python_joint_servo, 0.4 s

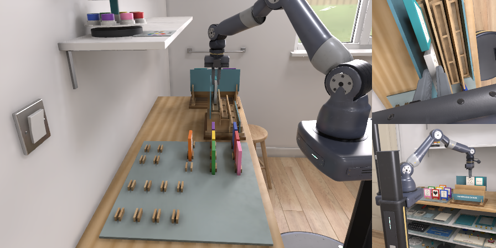R joints 54 52 58 1 70 -137, 405 -462 229, 2 0 -100, -99 12 -2, 11. Torso joints 591. Base. Camera 595 812 581, -3 -91 -40, -100 5 -2
arm.servo_j([0.937, 0.904, 1.013, 0.020, 1.215, -2.397])
arm.gripper.move(0.011)
torso.move(0.591)
base.move(0.000, 0.000, 0.000)

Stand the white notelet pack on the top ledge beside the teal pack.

arm.servo_j([0.936, 0.905, 1.013, 0.019, 1.214, -2.395])
arm.gripper.move(0.026)
